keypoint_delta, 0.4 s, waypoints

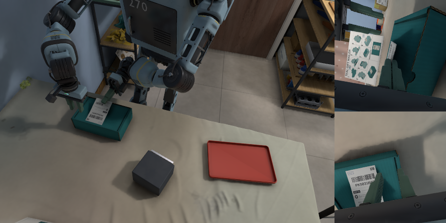R -325 739 610, -2 100 0, -96 -2 27, 30. L -225 765 674, -45 27 -85, 8 96 26, 0. Base. Camera 863, 5 77 64, 100 -7 0

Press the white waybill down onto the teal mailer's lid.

R499500501 L501509503499496499500504501 B499500500
